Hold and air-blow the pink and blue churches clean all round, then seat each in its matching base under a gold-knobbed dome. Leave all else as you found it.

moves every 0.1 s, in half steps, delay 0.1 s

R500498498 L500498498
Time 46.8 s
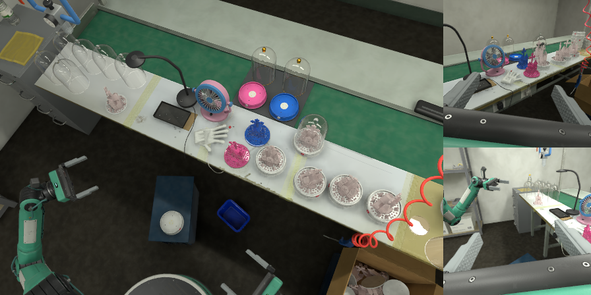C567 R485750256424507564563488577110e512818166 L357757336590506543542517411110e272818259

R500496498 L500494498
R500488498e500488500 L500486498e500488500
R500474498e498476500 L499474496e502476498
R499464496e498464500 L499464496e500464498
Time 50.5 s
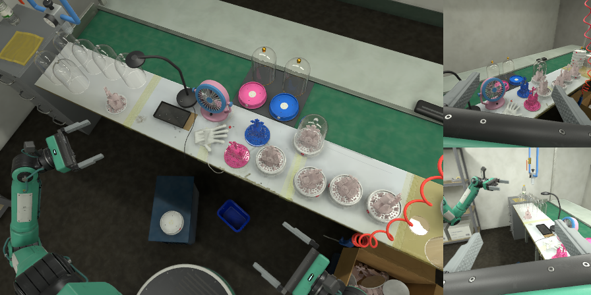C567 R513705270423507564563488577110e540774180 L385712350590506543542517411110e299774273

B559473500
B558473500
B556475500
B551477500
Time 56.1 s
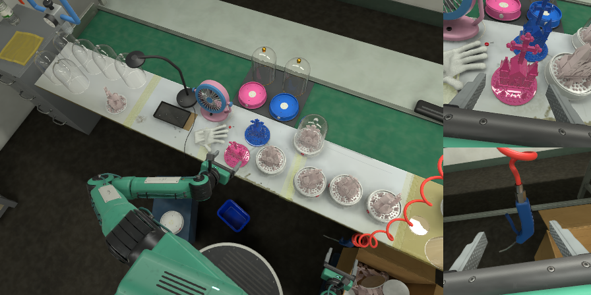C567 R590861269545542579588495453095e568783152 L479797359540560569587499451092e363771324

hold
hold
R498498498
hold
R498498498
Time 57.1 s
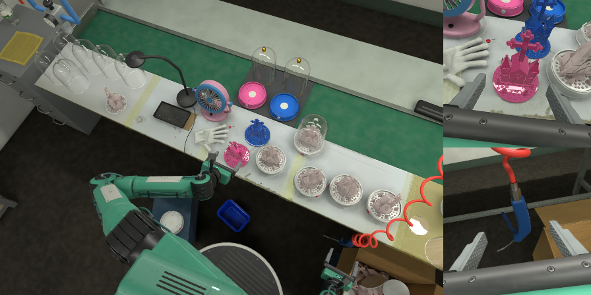C567 R591861269546543578587496451095e568783152 L478797358538562569587500451092e364771325

R515518530498502500500 L514522520
R521524541496502503500 L519530525498498498500
R524526544 L519532529498496498500
R525528546498502500500 L517530529
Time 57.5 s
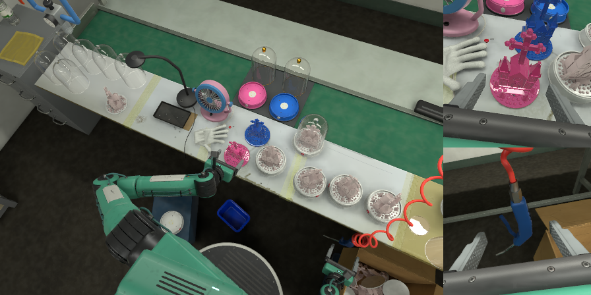C567 R594865274547544577586496450095e567786158 L481801362538562569588499452092e367774325

R524528544498502500500 L515528528
R523524541 L512520522500500498500
R522518535 L506512513
R517514525 L503504506
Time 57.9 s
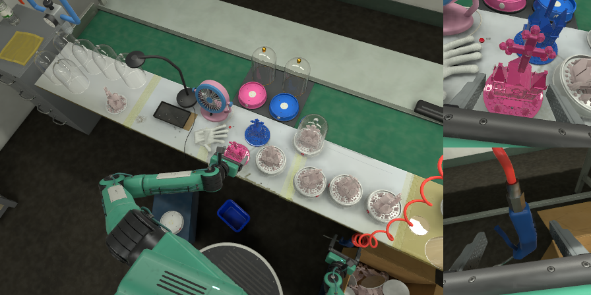C567 R599872284547545576586496449095e566791169 L485808368538562569589498454092e371776325

R509508515
R503502508
hold
hold
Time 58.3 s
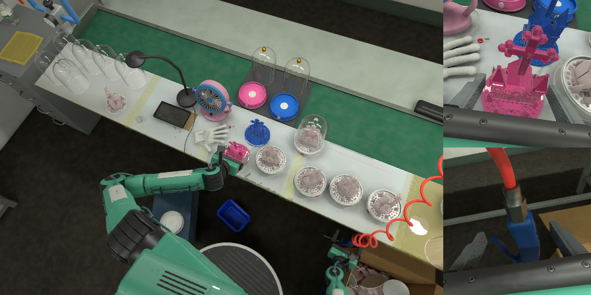C567 R602874289547545576586496449095e566793174 L486809369538562569588498453092e372777325

R500500498500500500460 L498498498500500500473
R500500498500500500460
R500498498500500500462
hold
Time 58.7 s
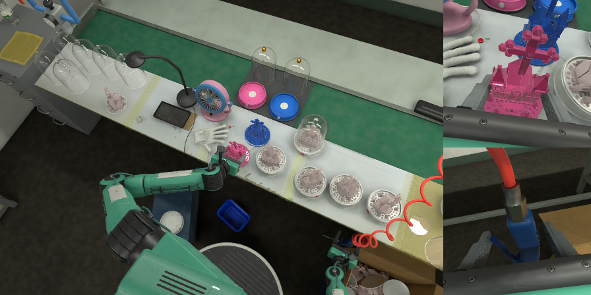C567 R602874289547545576586496449068e566793174 L485809369538562569588498453070e371776325

hold
hold
hold
hold
R494496491 L500488498
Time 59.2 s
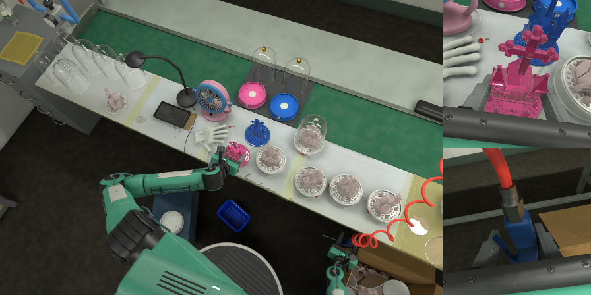C567 R602874289547545576586496449052e566793174 L485809369538562569589498453070e371776325

R491494481 L499474494
R485490470 L494462489
R481486461 L493456481
R476482456 L497458472500506498500e488490502
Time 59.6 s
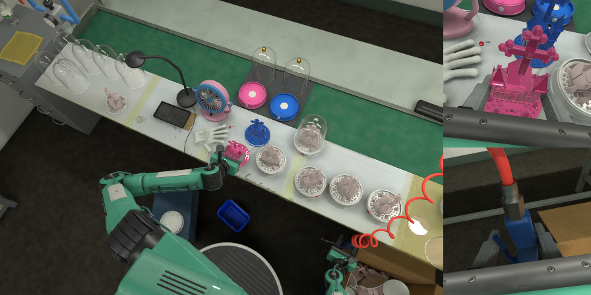C567 R600873285547546576586496449052e566792170 L485804368538562568588498453070e371775326

R467474449502500500500 L502464465499514496500e482484503
R453452431511504494500e493474426 L508476456497522494500e477478506
R445430418523506490500 L516484451495528495500
R445424429525504493500 L520492444493532493500
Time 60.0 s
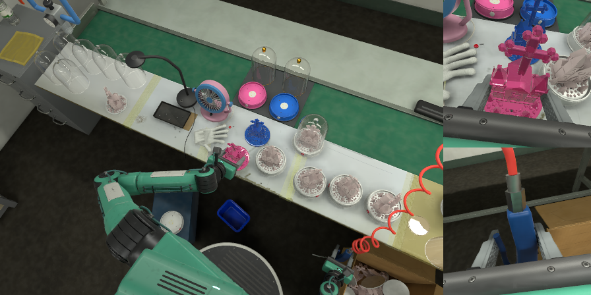C567 R592867273549542576585496448052e565787157 L485797361546562564583495445070e367772327

R450428448522500498500 L525498437492534491500
R456436469517498505500 L528506430490536492500
R461444487514498510500 L529512426488536492500
R468450502510496512500 L528520418489538494500
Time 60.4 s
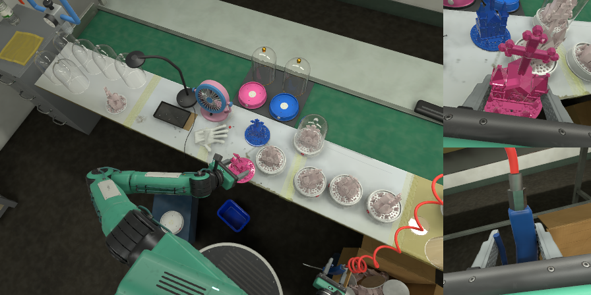C567 R581851261550530582585504447052e564780142 L491796347564562546566487426070e363766329

R472454515507496515500 L525528414489538494500
R476456525505496515500 L521544415487536496500
R477460532503496516500 L518562418486532499500e508512497
R481462540503496516500 L515578424486530499500e513518494
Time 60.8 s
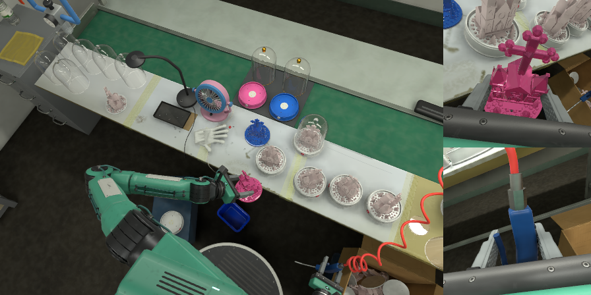C567 R575841263544530584585516449052e565777140 L497803329576562521543477412070e362764331

R483464544502498514500 L514588430486528500500e520522498
R484468548500498512500 L513596435488524502500e529526501
R484470549498498511500 L512600441490522502500e535526504
R486470549497500507500 L509602446491520504500e537526504
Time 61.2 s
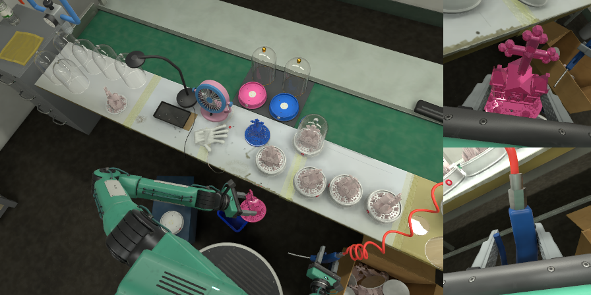C567 R571834273539535585583526451052e568778144 L500822313578563498524468408070e367770329

R488472547495502505500 L508600452491516506500e541528505
R490474545495504505500 L507594458492514503500e544526506
R489478541494504503500 L504588463494512503500e544522508
R490480536492504501500 L503578469495510505500e542520509
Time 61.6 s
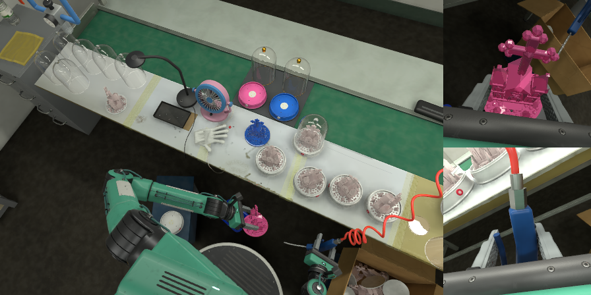C567 R569828284539540583581529449052e571782152 L503844302575564484512462408070e376776330

R491482530492504501500 L502562477497508505500e538516507
R495488515 L502534487498506502500e521508504
R498496502 Le509502503
hold
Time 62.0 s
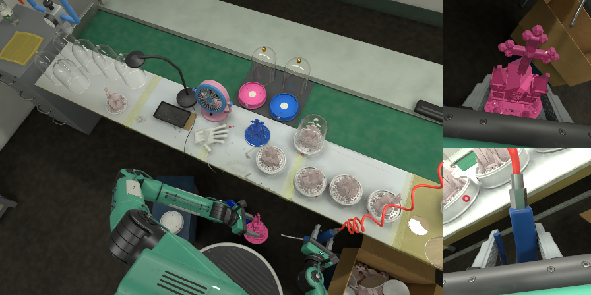C567 R567825291540544580579527445052e572784160 L504858297573565477507460409070e383779331

hold
R501510496490508490490 L504514509498496500500
R503522491478516480490 L510534521496490501500
R497522492474522478490 L514548524494488501500
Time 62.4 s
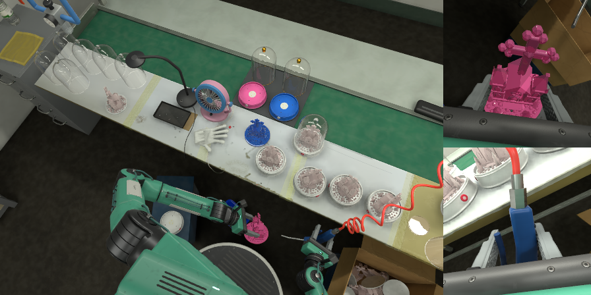C567 R568827290544545578579523443044e571785161 L504859297572565477508459409070e384780331

R491520494474526480500 L518556523494486499500
R488522492474530482500 L522562522491482497500
R486524488475534484500 L524564522491480495500
R479524487477538484500 L524564522492478491500
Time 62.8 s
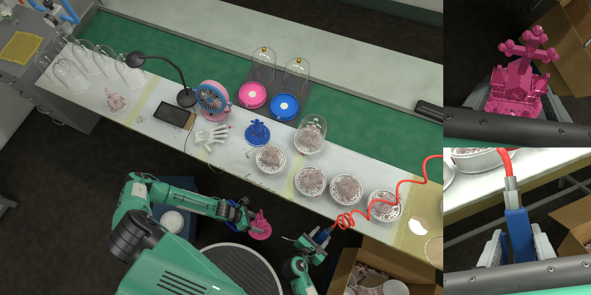C567 R567832289564551558568498427043e562794170 L509872303575563482518454413070e390785328

R475524486479538483500 L522562522492476489500
R471524485481538485500 L522558520494474489500
R467526484485536484500 L522556519494472487500
R465526484489534486500 L519552517493468485500
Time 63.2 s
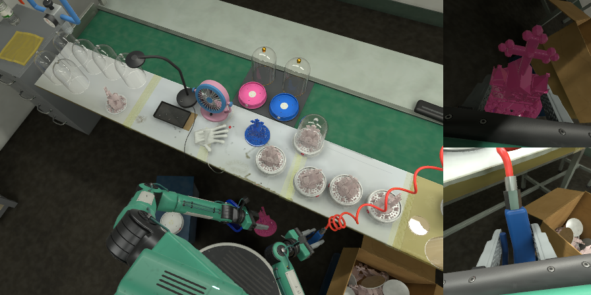C567 R562837286582549529544477413043e546802183 L515886308582557492529447421070e398793318

R462526482494532487500 L515546518493464485500e537538424
R462526482500528488500 L507538515493460485500e535534421
R462526480505524491500e437508525 L503530516493458485500
R464524478507522493500e429508511 L497522515493456483500
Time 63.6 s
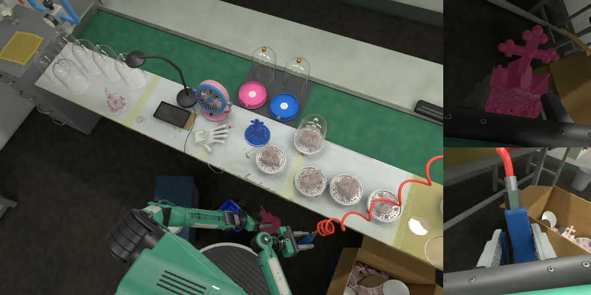C567 R554844283591541506520469407043e532806193 L518897312587547512542438434070e407802302

R463524476511518494500e427506499 L492514514493454483500
R465522476514514498500e435502491 L484506513493452483500
R467520475516510499500e453498488 L480496512491450481500
R469518475518508499500 L475490510489452482500
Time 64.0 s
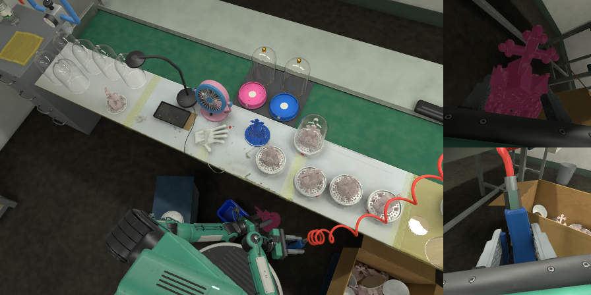C567 R546849278593537496505476403043e517807193 L516901316584538539554428455070e413806286

R469514475518508501500 L473486509488454480500
R467510475517506503500 L469480508486456478500
R468508477517504503500 L469476508482458477500
R470504479517504503500 L468474506479462473500
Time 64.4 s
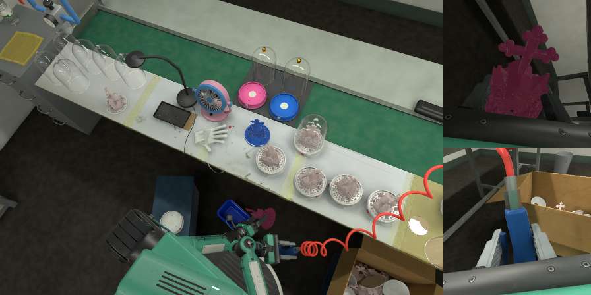C567 R539853273592538496500488401043e511807189 L510899318570533563554417483070e415807273

R470502481515504503500 L468474504476464470500
R473502486511504504500 L468478504472466468500
R476502490509502505500 L470480501470468467500
R479500494509498505500 L472484501469470465500e476496480
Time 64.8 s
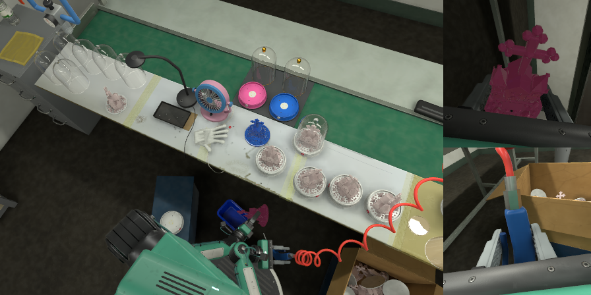C567 R533854269591541497497499400043e508806185 L503894320557533575535407514070e411806265

R483500495509496503500 L473488499467470463500e475496484
R488500500507496503500 L475492496465472462500
R491502504505494503500 L477494496464474460500
R495502505504492501500 L477496496462476460500
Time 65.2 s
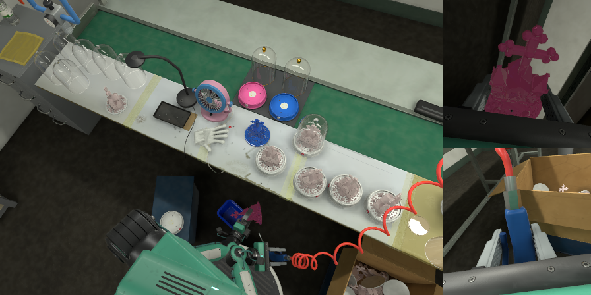C567 R529854268590543502500504400043e507806183 L497892320549538578502410543070e406805260

R497502505504490501500 L481498493462476460500
R499500506504488501500 L480498491462478460500
R501502506504486499500 L482498493462480460500
R503502508504486499500 L482500491462480458500e467492510
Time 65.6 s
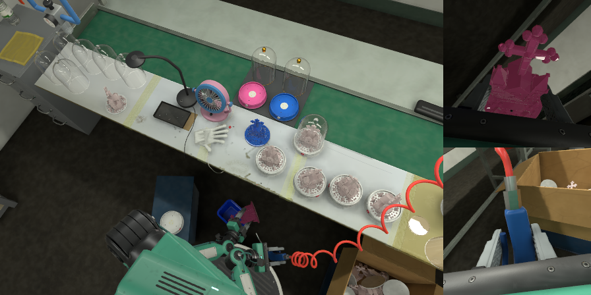C567 R528855269589544510508507401043e509806180 L492892319548546575467431564070e400803257

R503502508502486500500 L486500488462480458500e466492514
R505502507502484500500 L483500487462482460500e466492512
R505502507504484499500 L485498486463482462500e468492512
R507502505506484499500 L487498486463482462500e468492516
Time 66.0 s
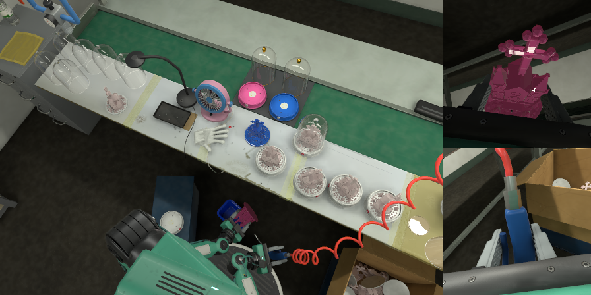C567 R529856271588543521519508402043e514806178 L488892317553552568439467572070e393802259

R507502505506482499500 L489496486461482462500e469492520
R509502505504482497500 L487496486461482464500
R511502506504484499500 L489496486461484464500
R511502506504484499500 L491496485461484464500
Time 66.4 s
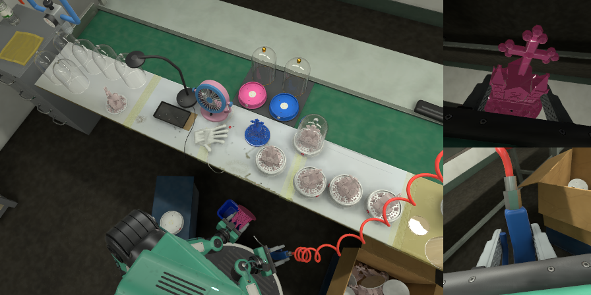C567 R531857272585541534532511406043e520805174 L486892314559555559426508566070e386800263

R511500504504484499500 L494494487460482467500
R511500504504484501500 L493494485460482469500
R513500502502484502500 L493494485460482471500
R513500502502486502500 L497494484461484472500
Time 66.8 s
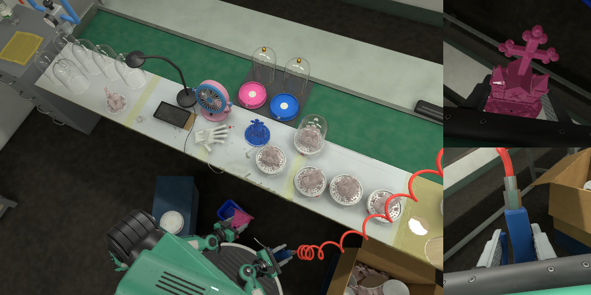C567 R534857274580540545544513411043e527804171 L484891310566556550425546547070e380798268

R515500503502486502500 L498494486461484472500
R515498503502486502500 L498492486461482472500
R515498503503488504500 L500492488461482474500
R514498501503490504500 L502492487461482476500
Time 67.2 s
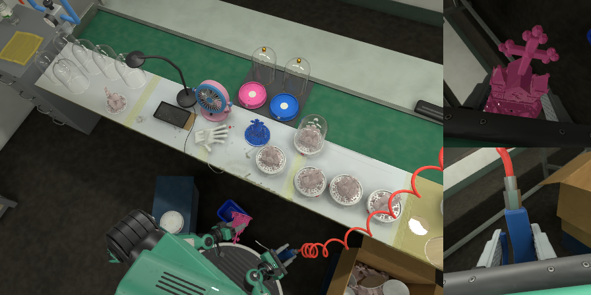C567 R537857275573541554553515417043e535802167 L483890307571556542433571519070e376796275

R514496501503492504500 L502490489460482479500
R514496501501492504500 L502490489460482479500
R516496499501494504500 L505492491462482478500
R514494500501496504500 L507492495464480480500
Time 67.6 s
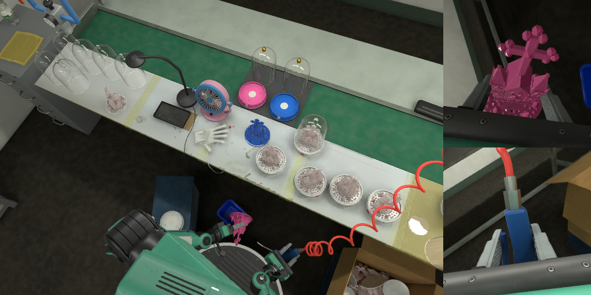C567 R540857275568542560559517421043e540800165 L484888305575556535445583486070e374794282

R514494498499498504500 L507492495462480482500
R511496496499500504500 L508490497462480482500
R509496496501502504500 L508490501464480482500
R509496494499506504500 L508492501467480484500
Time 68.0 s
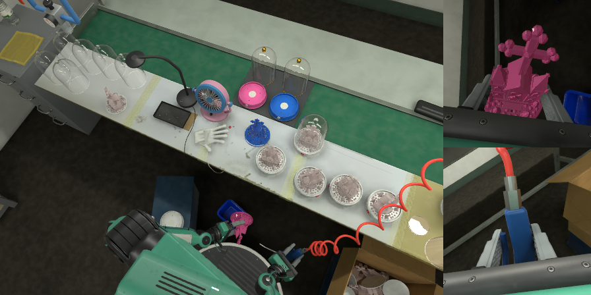C567 R543857275566544561560518422043e544799163 L485887304578554530462581455070e373793287

R507496493499506504500 L511492502469480485500
R505496493499506504500 L511492504473482486500
R505496493498508502500 L509494505476484488500
R503496495498508502500 L507496505480486489500
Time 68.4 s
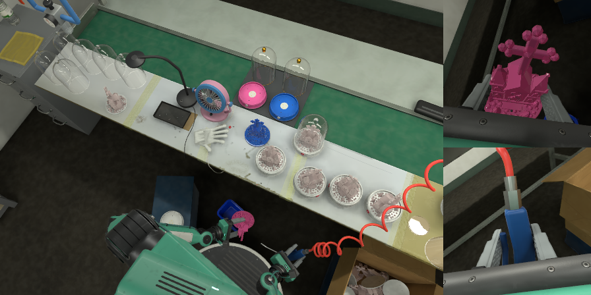C567 R545856274567547558556519419043e544799163 L488885304580552529479570432070e374793291

R501496496498506502500 L507498503486490492500
L504498501493494495500
R500498498 L502498500498498498500
L500498498
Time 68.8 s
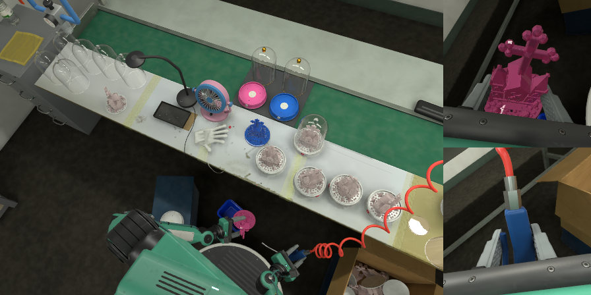C567 R546856273569549554553518417043e542799163 L489885305581551529488563423070e376794293

hold
hold
hold
R502496498496506499500 L504502501509504503500
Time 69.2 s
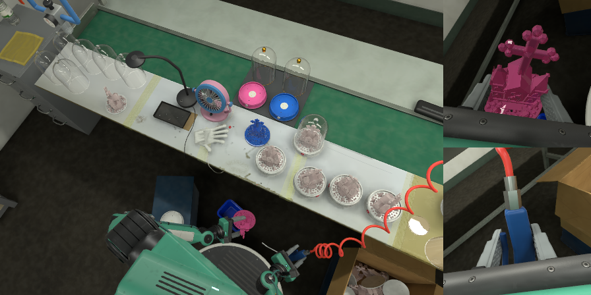C567 R546856273569549554553518417043e543799163 L489885305581551529488562423070e376794293

R506496497492510499500 L511506504519506507500
R506492497489510498500 L514508508526510512500
R506490497487508498500 L514510510531514513500e518512489
R506490497487510498500 L518512511535518514500e523512494
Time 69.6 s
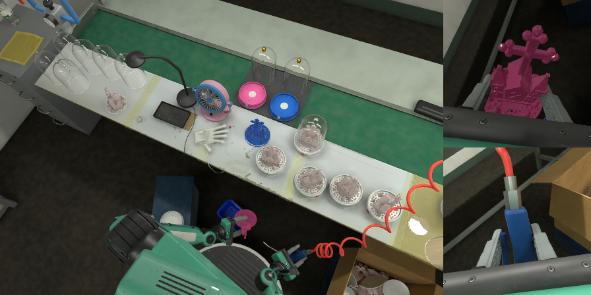C567 R547855273572551548548513413043e540800165 L491887306580552532481571432070e378795290

R504490497487510498500 L519512515538518518500e524514488
R503490495488512500500 L521508515538520518500e522512484
R501492494490512500500 L519504513538522518500e520510486
R501496494492512499500 L521500513540524517500e518510489
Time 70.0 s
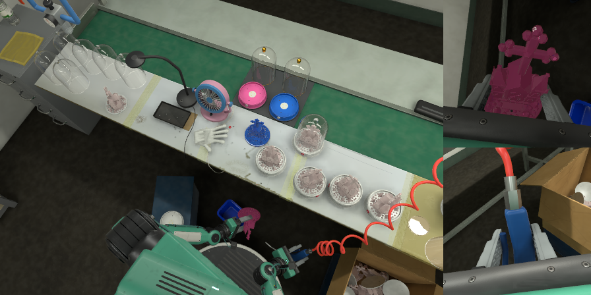C567 R548853272576554537542503409043e537802168 L495890310578552535464583458070e383798288

R501498494492512499500 L518498511542526519500e516508489
R499496496492514499500 L518496509544528521500e514508489
R495496497494514499500 L518496509544530521500
R492498499494514501500 L518496509549532522500
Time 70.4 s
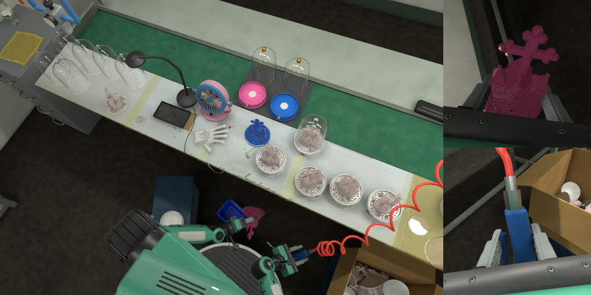C567 R549853271579556525533496406043e533803171 L500890312578551536447585494070e387800285

R492496499494514499500 L518496507553534525500
R489494498493514497500 L517498505558534526500
R486492499493514497500 L517498505560536528500
R482490499493514497500 L517496505562536530500
